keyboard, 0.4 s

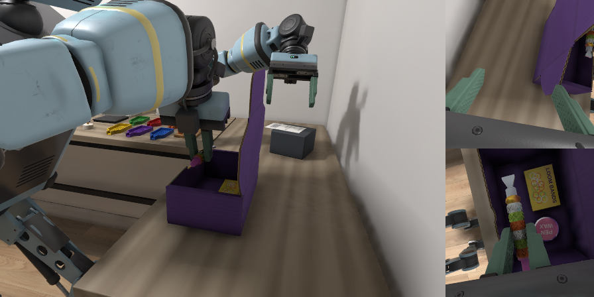R -35 179 497, 10 93 36, 97 0 -25, 18. L 164 98 664, -13 75 -65, -98 -2 18, 88. Base. Camera 1096, 1 32 95, 100 -4 0

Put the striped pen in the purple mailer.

R> d1 f14 w22 i1 q1 x4 L> d4 f1 k1 e2
